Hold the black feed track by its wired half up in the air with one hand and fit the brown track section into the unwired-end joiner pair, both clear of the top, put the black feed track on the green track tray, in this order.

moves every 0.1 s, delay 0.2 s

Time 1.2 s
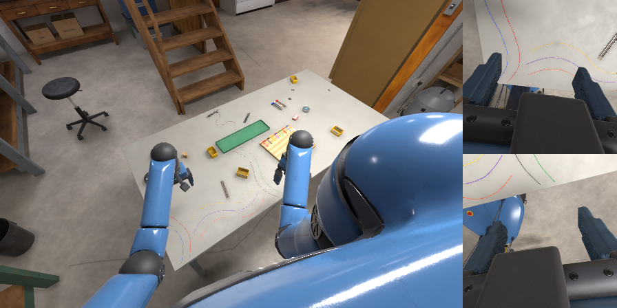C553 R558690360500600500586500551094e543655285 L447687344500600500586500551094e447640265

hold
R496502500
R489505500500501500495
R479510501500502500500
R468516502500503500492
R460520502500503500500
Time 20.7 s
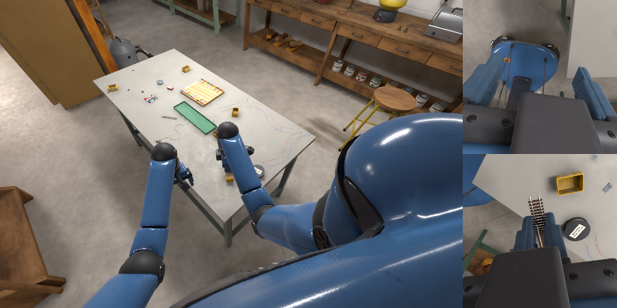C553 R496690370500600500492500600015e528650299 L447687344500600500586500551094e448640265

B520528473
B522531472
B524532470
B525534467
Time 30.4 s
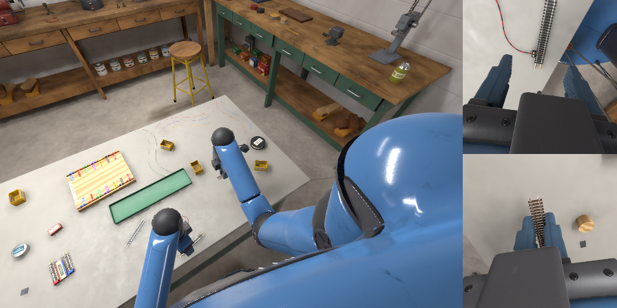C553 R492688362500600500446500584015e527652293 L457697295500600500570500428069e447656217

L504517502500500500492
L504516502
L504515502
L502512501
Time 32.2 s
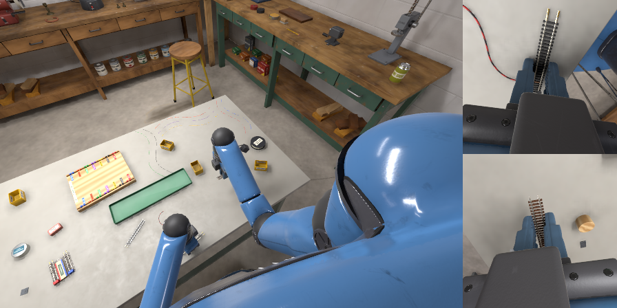C553 R492688362500600500446500584015e527652293 L460712296500600500571500429018e447656218

hold
hold
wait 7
R496500496500499500500 L500499499
R491501491500498500500 L500495499
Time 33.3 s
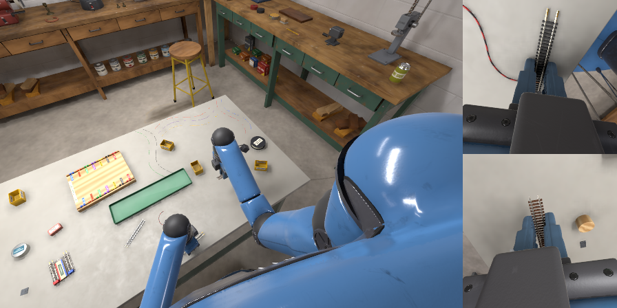C553 R492688362500600500446500584015e527652293 L460712296500600500571500430015e447656217

R484501484500497500500 L500486500
R478501477501496501500 L499477501
R475501473500496501500 L495471503500501500500
R474501473500496500500 L489470508500502500500
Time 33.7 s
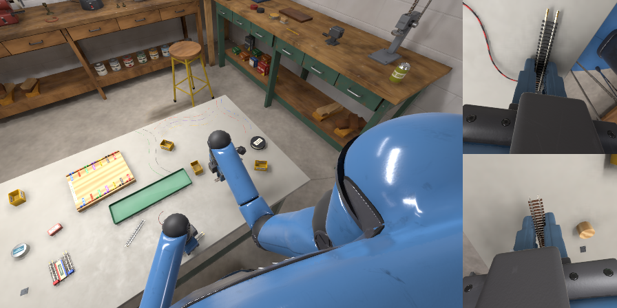C553 R488689358500600500444500583015e527652291 L460710296500600500571500429015e447656217

R473501473500496500500 L479474516500502500500
R473502473499496500500 L469480522500503500500
R475502476499496500500 L465484525500504500500
R478501479499497500500 L466486525500503501500
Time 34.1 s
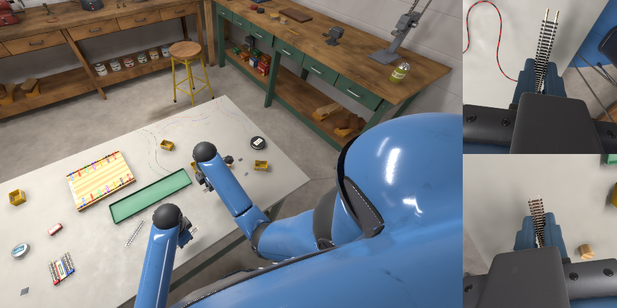C553 R477689346500600501439499579015e525653286 L455697300500600500569500428015e447656222

R483500483499498500500 L474489521500502501500
R487500488 L485492516500502501500
R490500490 L497496510
R492500492 L504498506
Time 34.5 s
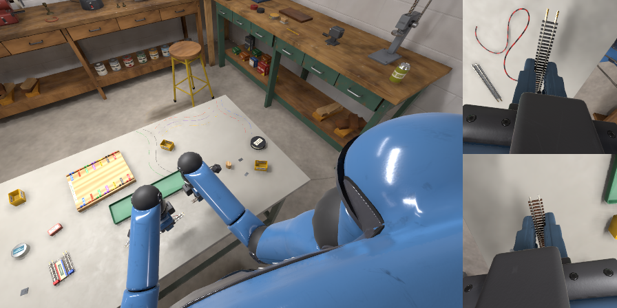C553 R467690336500600500435500576015e523653284 L441691310501600500566500425015e446654233

R494500494 L505499504
R496500496 L503500502
R497499498
hold
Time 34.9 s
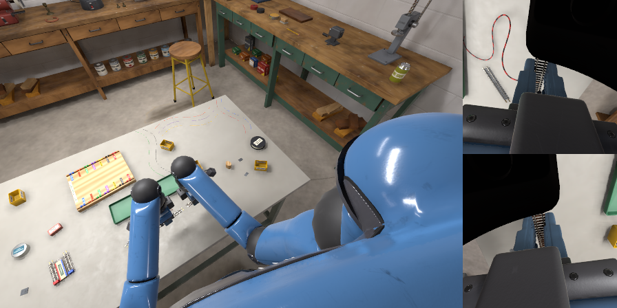C553 R463690333500600500435500576015e522653283 L440690314500600500565500424015e445653237

R500500500 L500500500
hold
hold
R500500499
R499500499
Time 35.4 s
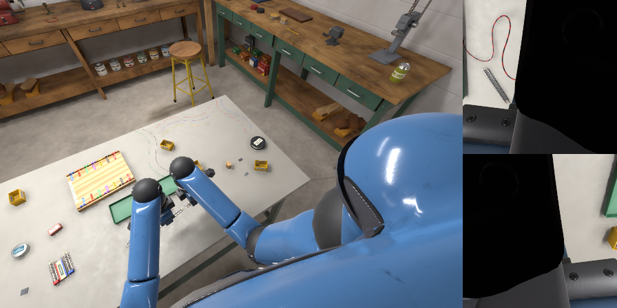C553 R463690333500600500435500576015e522653283 L441690314500600500565500424015e445653237

R498500498
R497500498
R497500498
R497499498
R497499497
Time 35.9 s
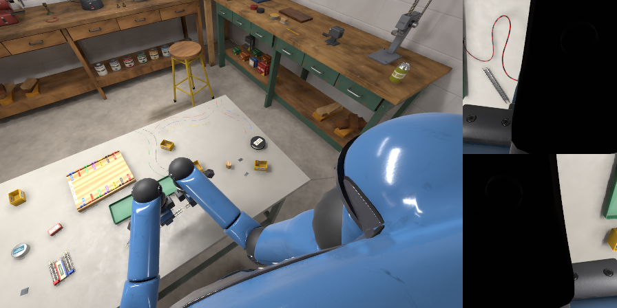C553 R462690332500600500435500576015e521653283 L441690314500600500565500424015e446653237

R497499497
R497499497
R496499496
R495499495
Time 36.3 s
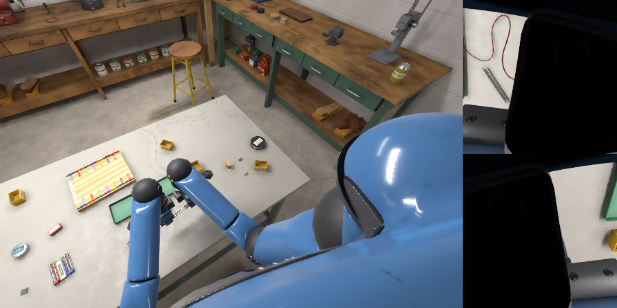C553 R461690331500600500435500576015e521653283 L441690314500600500565500424015e445653237

R494499495
R495499496
R496499497
hold
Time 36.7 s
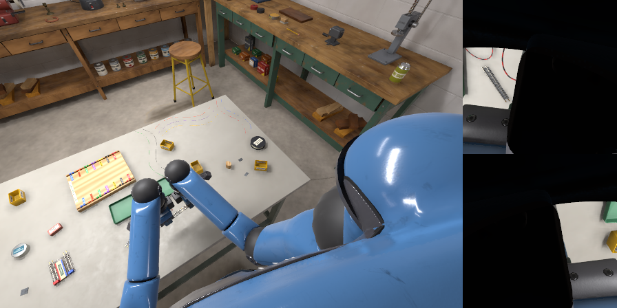C553 R460690330501600501435500576015e520653283 L440690313499600499565500424015e445653237

hold
hold
R498499498
R499499499
R500499500
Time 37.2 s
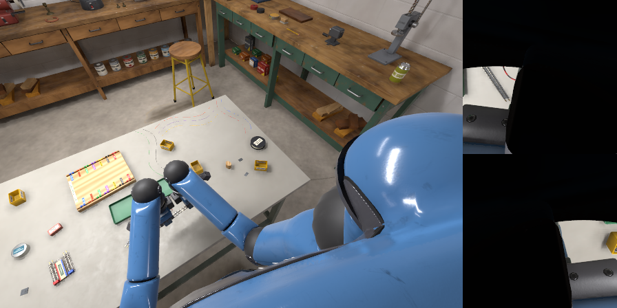C553 R459690330501600501435500576015e520653283 L440690313499600499565500424015e445653237

R501499501
R502499501
R502499501
hold
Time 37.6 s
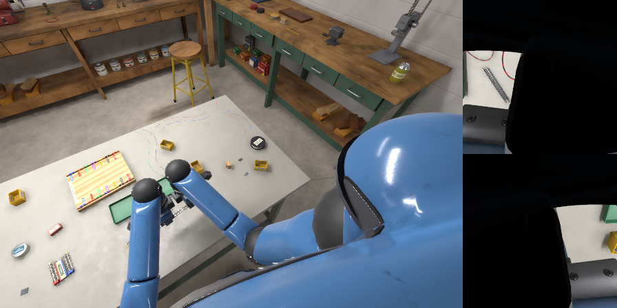C553 R460690330500600500435500576015e521653283 L441690314500600500565500424015e445653237

R501500501 L500500500500500500500
hold
hold
hold
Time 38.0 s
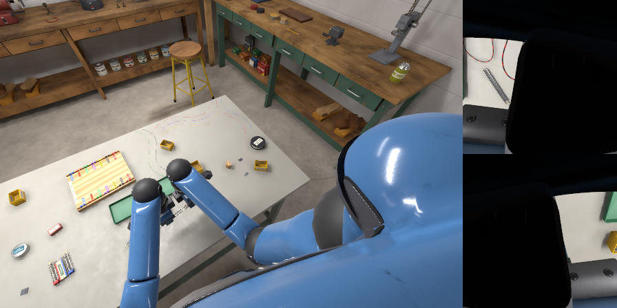C553 R460690331500600500435500576015e521653283 L441690314500600500565500424015e445653237

R500499499501500500510
R500499499501500500504
R500500499500500500522
hold
hold
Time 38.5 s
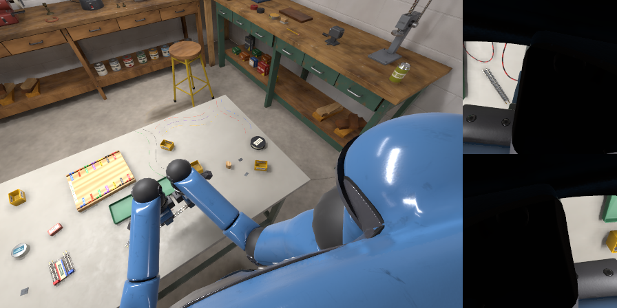C553 R460690331500600501435499576016e521653283 L441690314500600500565500424015e445653237

hold
hold
hold
hold
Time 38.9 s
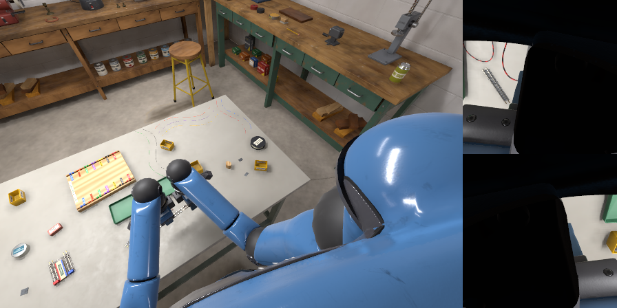C553 R460690330500600500435500576037e521653283 L441690314500600500565500424015e445653237

hold
R500499500
R500496500
R500492501501500502500
R503486504504500504500
R509480509506500506504
R519478518506500507500
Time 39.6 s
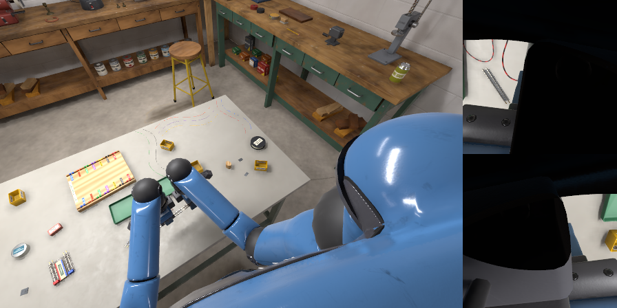C553 R460688331498600501435498576037e521653283 L441690314500600500565500424015e446653237

R528478527506500506520
R535482532506500503500
R537487534506500501538 L499499501
R537491534505500500500 L495494504501500500500
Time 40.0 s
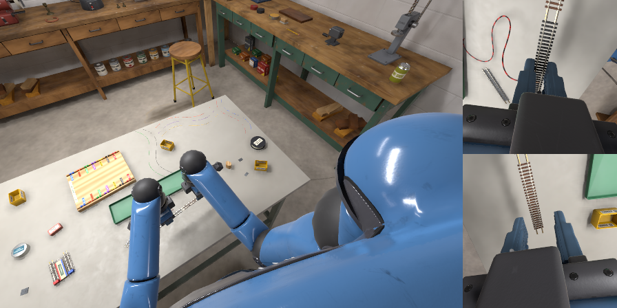C553 R466680337490599509436487576037e526654282 L441690314500600500565500424015e446653237

R535493531504500499539 L490488508503501500500
R526495522 L482479514506502501500
R515497512 L475472520509502502500
R506498505501501499500 L472468523510502502500
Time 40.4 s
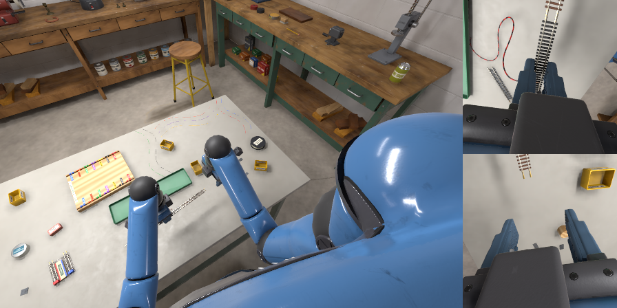C553 R482675351487598516436479574063e530654284 L439688315500600501565501424015e445653238

L472467523509502503500
L471467523508502503500
L471467523508502503500
L471469524506502504500
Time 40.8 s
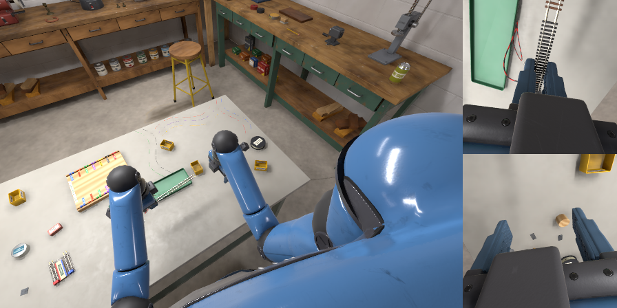C553 R488673356489598518436479574080e530654285 L427674325497599516561514422015e441650245

R500500500 L470472525504502504500
L468475527502502503500
L466478529499502502500
L466482529496502500500
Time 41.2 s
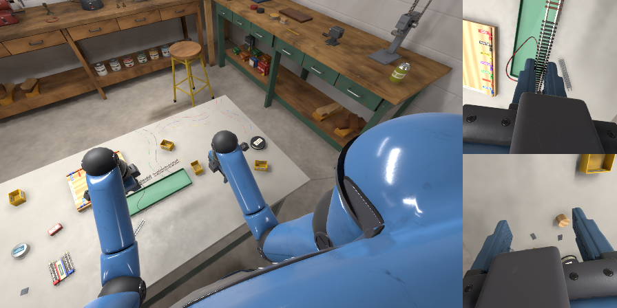C553 R488674356489598518436479574080e530654285 L414661336493597525558524422015e436645256

L468486528493502499500
L475496523490502498500
L481505517487501496500
L484510514486500495500
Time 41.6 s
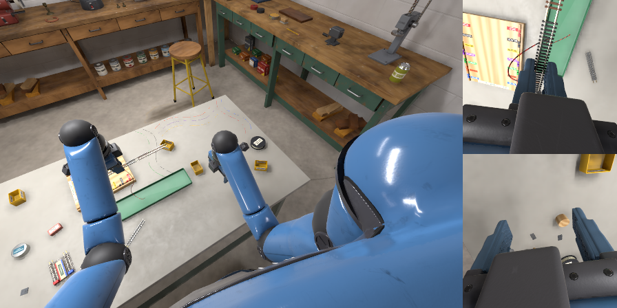C553 R488674356489598518436479574080e530654285 L399653349494598519555519419015e426633271

L487520511490500497500
L490533508
L494543504
L497546500
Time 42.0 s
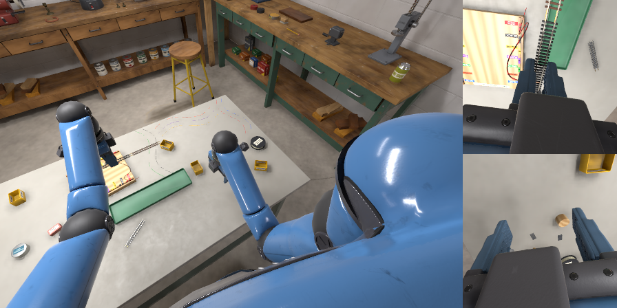C553 R488674356489598518436479574080e530654285 L391658356500600500555500416015e420617283

L499547497
L499547496
L504543491
L510536484
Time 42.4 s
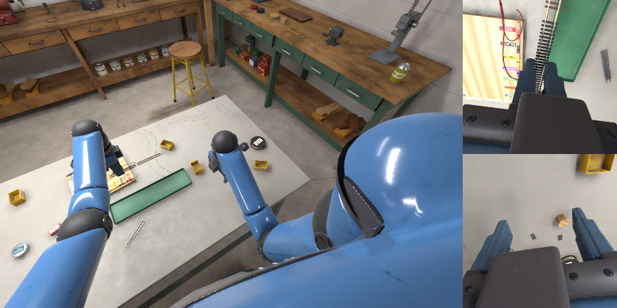C553 R488674356489598518436479574080e530654285 L389677356500600500555500416015e419618283

L515529477
L519523472
L517516474
L511511482
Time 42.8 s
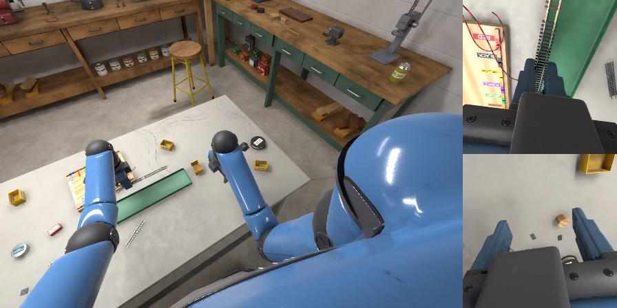C553 R488674356489598518436479574080e530654284 L393694350499600500555500416015e422627275

L506506491
hold
hold
L500500500500500499500
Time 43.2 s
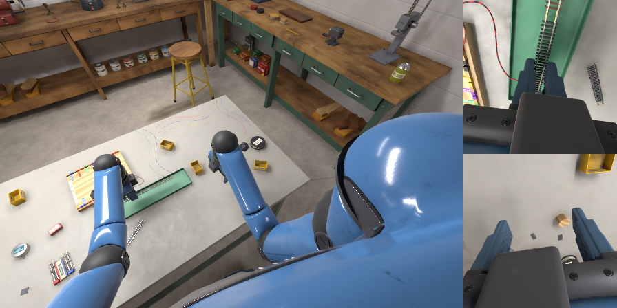C553 R488673356489598518436479574080e530654285 L398699342499600500555501416015e427636267

hold
hold
hold
hold
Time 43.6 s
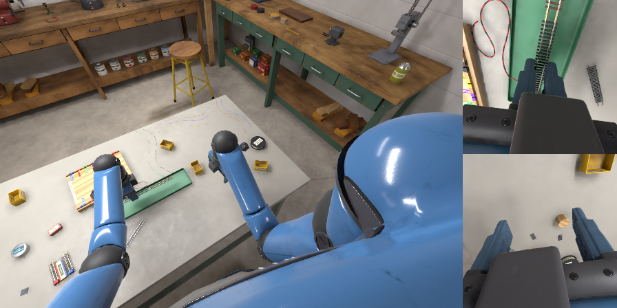C553 R488674356489598518436479574080e530654285 L398699342500600500555500416015e427636267

L500503499
L501507498500499500500
L502511495
L503514494500499500500
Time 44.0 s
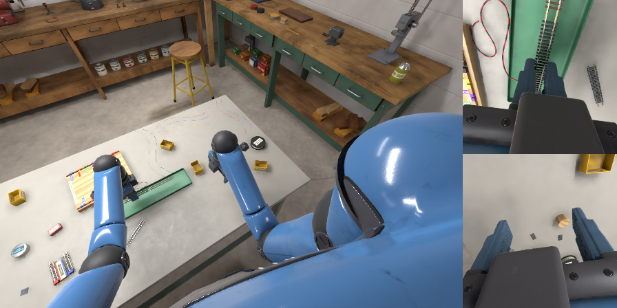C553 R488674356489598518436479574080e530654285 L398700342500600500555500416015e426636267

L503515494
L502514496
L501511498
L500508499
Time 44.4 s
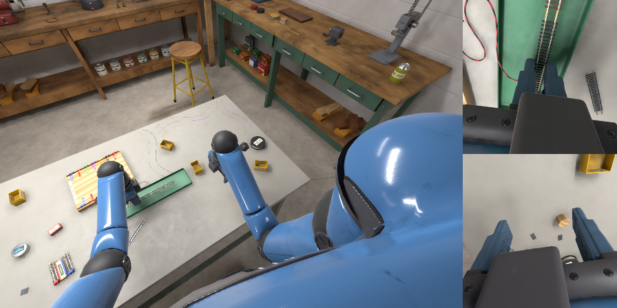C553 R488674356489598518436479574080e530654285 L399706339500600500556500417015e427638265

L500507499
L500507500
L500505500
L500502500
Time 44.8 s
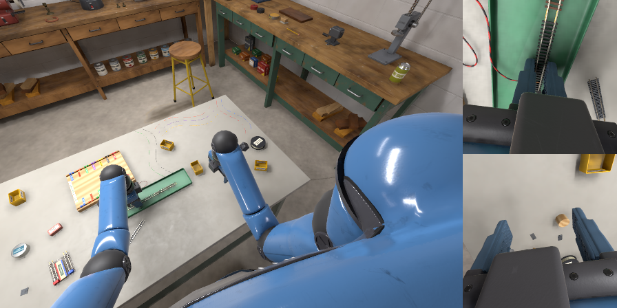C553 R488674356489598518436479574080e530654285 L399710339500600500556500417015e427638265

L500501500
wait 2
L500500500500499500510
hold
L500500500500500500513
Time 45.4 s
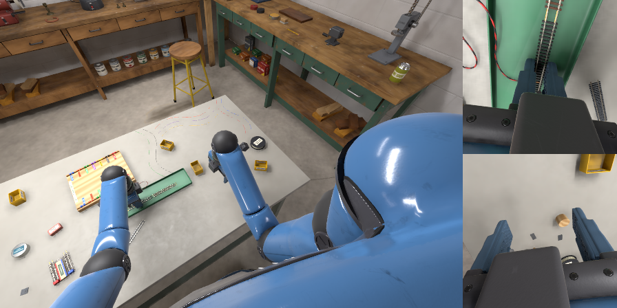C553 R488674356489598518436479574080e530654285 L399711339500600500556500417015e427637266

hold
hold
hold
hold
